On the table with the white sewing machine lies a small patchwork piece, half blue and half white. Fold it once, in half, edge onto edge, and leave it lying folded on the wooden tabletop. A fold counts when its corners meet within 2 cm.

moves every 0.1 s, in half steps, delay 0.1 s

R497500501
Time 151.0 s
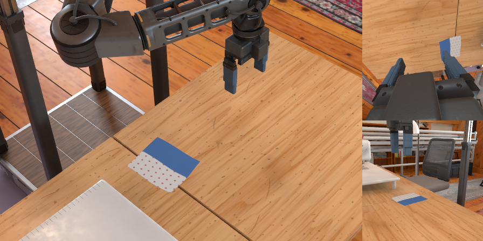C545 R531738516500600500431500428094e442688492

R481506496
R456518493500498500500
R431530488500496500500
R416538486500494500500
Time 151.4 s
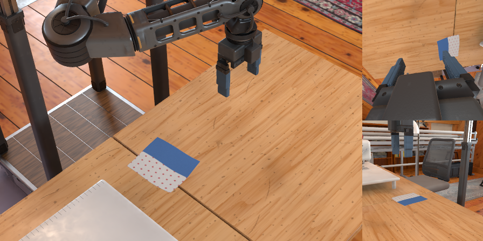C545 R525740515500600500431500427094e438689494

R409544485500494500500
R407550486500494500500e411502543
R408554484500494500500e416500546
R409558485500494500500e421500549
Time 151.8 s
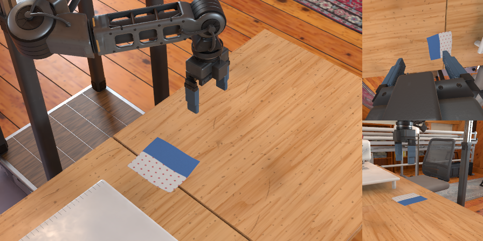C545 R507750512500600500435500424094e417690503

R416564486500494500500
R420570487500494500500
R428578489500494500500
R436584491500494500500
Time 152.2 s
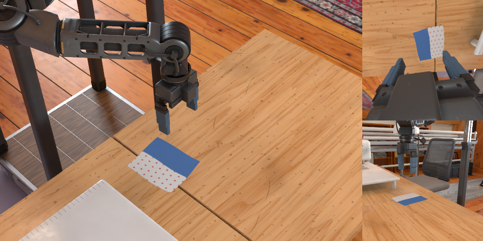C545 R490764509500600500438500421094e401691515

R449586492500494500500
R465582494
R479570497500498500500
R489556499
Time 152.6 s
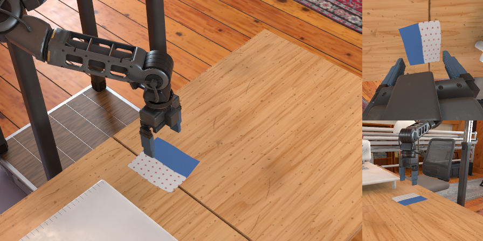C545 R481782507500600500441500419094e395695523

R494536499
hold
hold
hold
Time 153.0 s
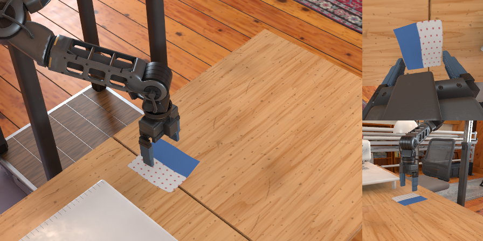C545 R480788507500600500441500419094e396699524

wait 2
R497500498
hold
R496502500
hold
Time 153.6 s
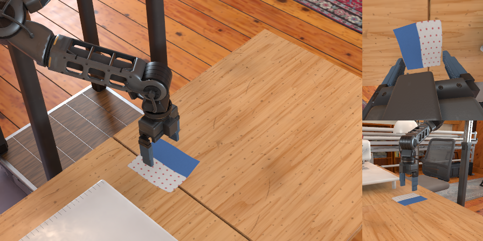C545 R480788507500600500441500419094e395698524

hold
R505516499
R510532499
R510542499e523522492
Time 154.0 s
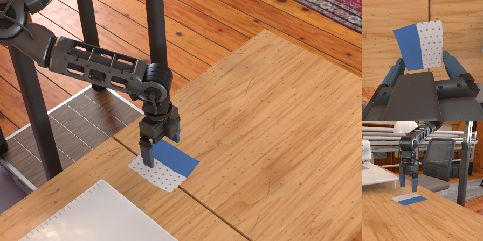C545 R481790507500600500441500419094e396699524

R505544499
R503538499
R500530500
R500522500
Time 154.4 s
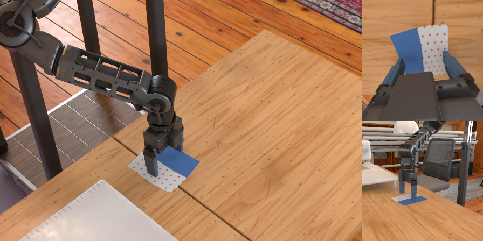C545 R482799507500600500441500419094e400704524

R498518499
R496516500
R497514501
R498510499
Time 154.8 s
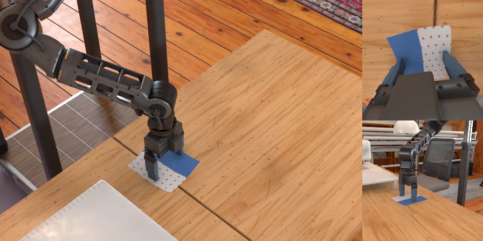C545 R482802507500600500441500419094e401706524

R498506499500498500500
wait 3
R498506499500500500490
R498506499500500500490
R498506499500500500490
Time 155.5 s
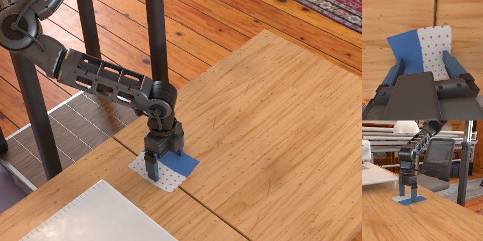C545 R482802507500600500442500419094e401706524

hold
R497506501500500500490
R497506501500500500490
R497506501500500500490
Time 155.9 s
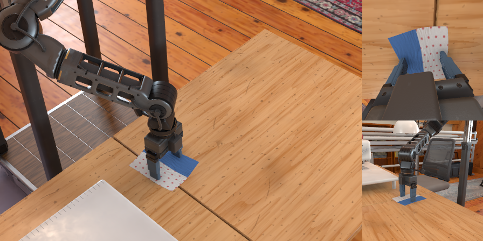C545 R482802507500600500442500419077e401706524

R498506499500500500490
R498506499500500500490
R497506501500500500490
R497506501500500500490
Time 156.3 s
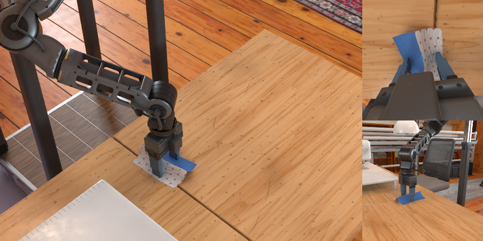C545 R482802507500600500442500419057e401706524

R497506501500500500490
R497506501500500500490
R498506499500500500490
R498506499500500500490
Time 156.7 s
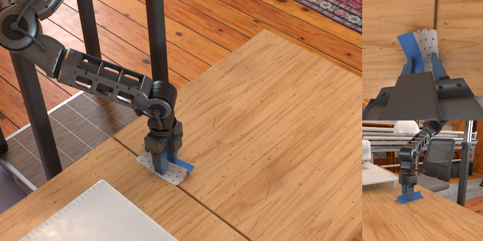C545 R482802507500600500442500419038e401706524

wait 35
R497504501500500500492
R497500501
R497498501500500500490
hold
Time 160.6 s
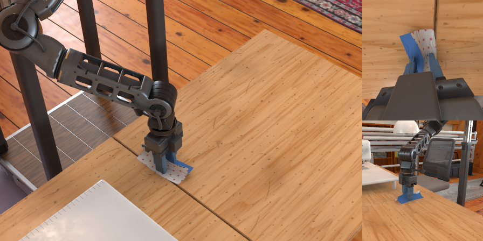C545 R482802507500600500442500419032e401706524

hold
R498500499500500500477
hold
hold
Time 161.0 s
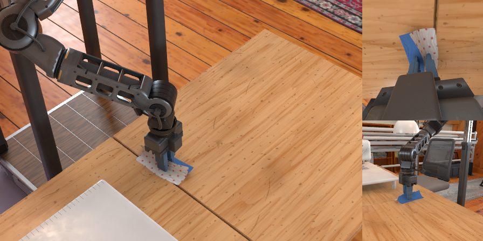C545 R482802507500600500442500419013e401706524

hold
hold
R498490499
R498470499
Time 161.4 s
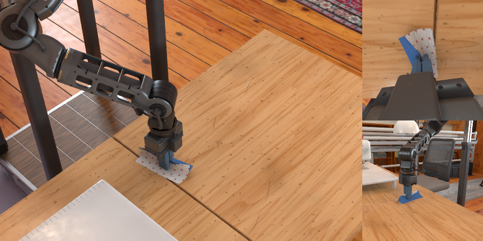C545 R482802507500600500442500419006e401706524

R497454501
R497452501
R498464499
R498484499
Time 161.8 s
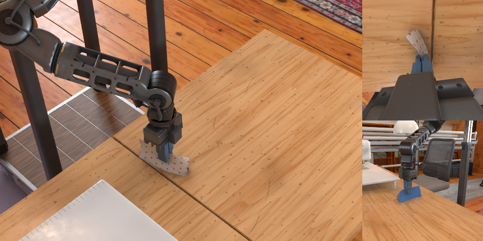C545 R482793507500600500442500419006e399702523

hold
hold
hold
hold
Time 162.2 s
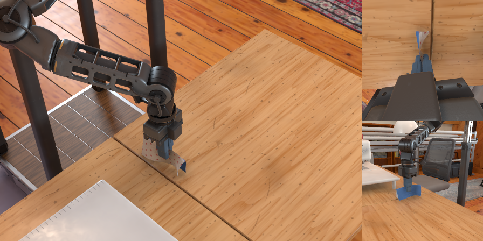C545 R482791507500600500442500419006e398701523

hold
hold
hold
hold
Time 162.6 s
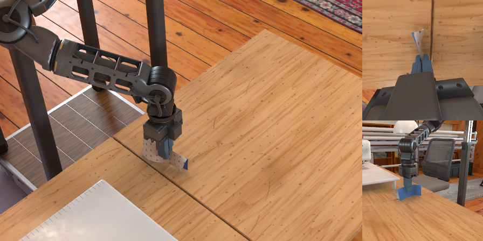C545 R482791507500600500442500419006e398701523

hold
hold
hold
hold
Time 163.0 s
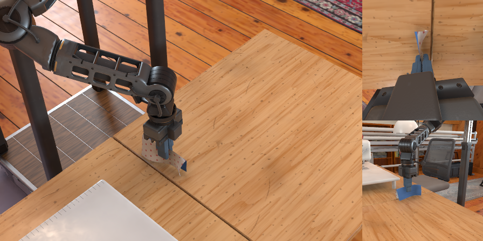C545 R482791507500600500442500419006e398701523

hold
hold
R496502500
R497502501
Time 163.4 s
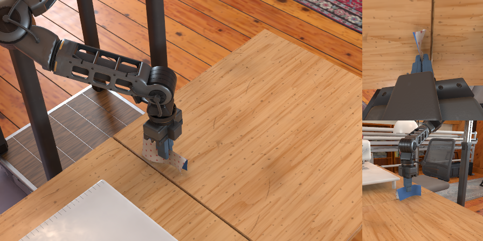C545 R482791507500600500442500419006e398701523

R508506514497500501500
R522512531495500504500
R529516542493500505500
R533518547492500507500
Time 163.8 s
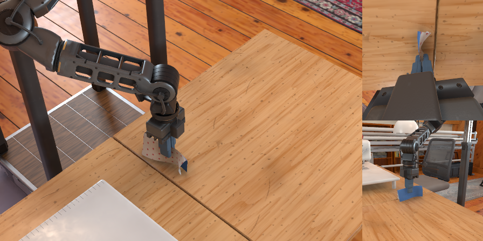C545 R484793510499600498442498419006e400703523

R530518545488500509500
R527516538483500513500
R522510531477500517500
R517508526472500521500
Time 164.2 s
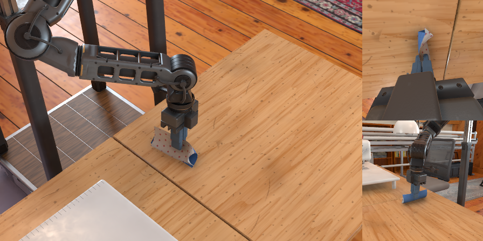C545 R491796519492599489442486420006e408711522

R515508522469500522500
R514508520468500523500
R512506519468500523500
R512506519471498523500
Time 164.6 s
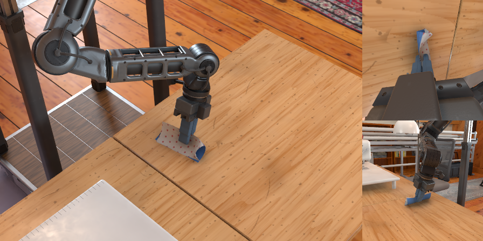C545 R495797524477592468446461426006e422720520

R508504514476498518500
R504504509481500512500
R503504506486500508500
R504506509491500508500e560498476
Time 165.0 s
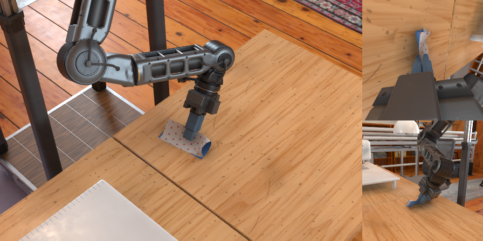C545 R497798527466581452453441434006e435727521

R503504506490500510500e603464432
R506502506484500512500e642446420
R508500507481502512500e656452441
R506500506488502509500e609474475
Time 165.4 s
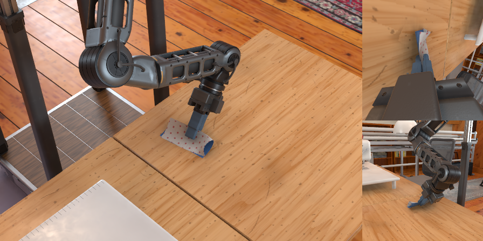C545 R498799529461573444458432440006e454721510

Re546494496
hold
hold
R498500499
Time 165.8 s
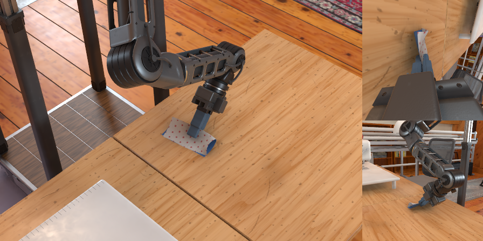C545 R499799530457568441460427444006e467717506

hold
hold
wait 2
R497498501498500499516
R497496501
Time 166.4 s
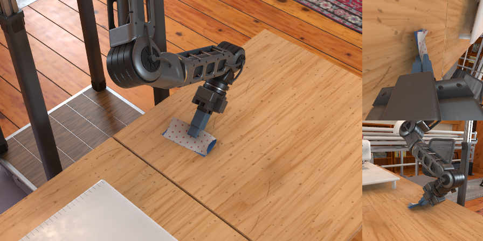C545 R499799530457569441460427444006e467717506

R497494501
R497494498e513496498
R499494502e522496499
R507496508e530500501
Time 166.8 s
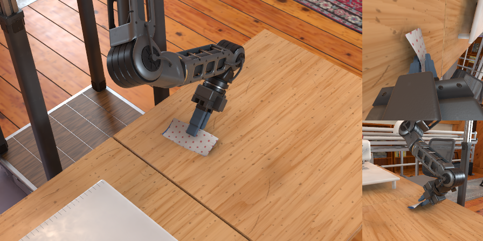C545 R499798530458568441460427445019e467716506

R511500518e538504506
R515500522e543506509
R519500527e551506511
R523500532503500499500e555504513
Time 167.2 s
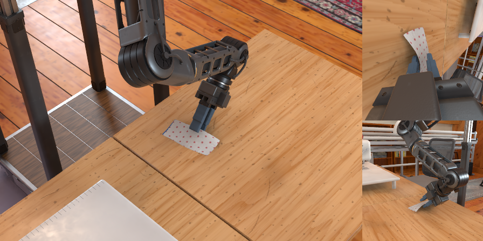C545 R502798534458568440460427445022e473716506

R524494534508500493500e548492504
R523484536516500488540e538476490
R524468534523500483540e533454475
R523454532528500479540e512446468
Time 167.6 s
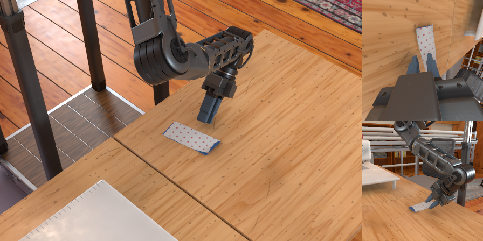C545 R507795542462575446456434439022e482713505

R518444529529500477540e482452467
R514440524528502479540e461460468
R511442518527500481540
R506450513524500482540
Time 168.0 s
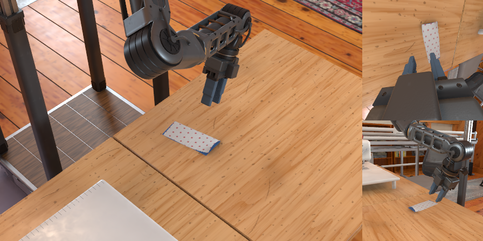C545 R511783547474590464447456427041e478702498

R504460509520500486540
R503470506515500490540
R501484503
hold
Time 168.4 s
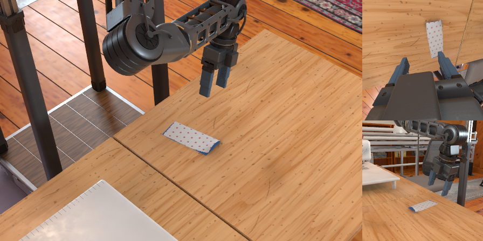C545 R513775549483596476444471422077e468695493

hold
hold
hold
hold
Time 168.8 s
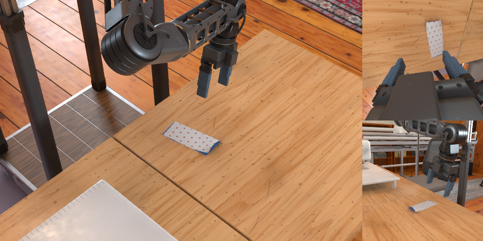C545 R513775549483596476444471422094e468695493

hold
hold
hold
hold
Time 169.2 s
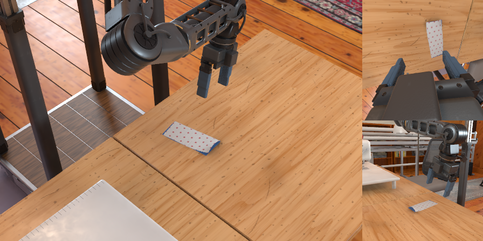C545 R513775549483596476444471422094e468695493

hold
hold
hold
hold
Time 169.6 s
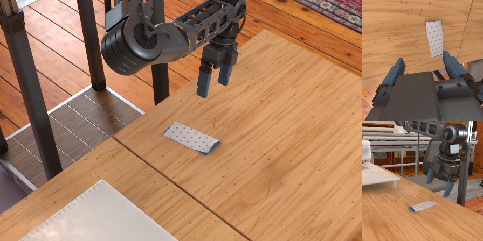C545 R513775549483596476444471422094e468695493

done
